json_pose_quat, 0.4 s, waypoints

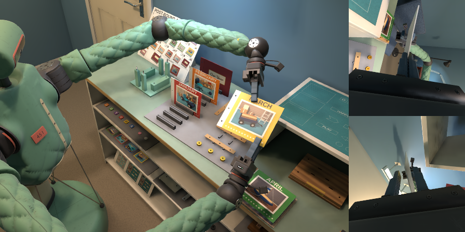R 973 6 1038, 35 74 58, 31 49 -81, 31. L 945 146 1110, 6 -86 -50, -31 -49 81, 1. Base. Camera 822 -704 1758, -14 73 -67, 98 20 1
{"right": {"position": [0.973, 0.006, 1.038], "rotation": [0.859, -0.451, 0.087, -0.226], "gripper": 0.031}, "left": {"position": [0.945, 0.146, 1.110], "rotation": [0.490, 0.857, -0.122, 0.102], "gripper": 0.001}, "base": [0.000, 0.000, 0.000]}

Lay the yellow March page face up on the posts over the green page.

{"right": {"position": [0.973, 0.008, 1.040]}, "left": {"position": [0.945, 0.146, 1.111], "gripper": 0.000}}
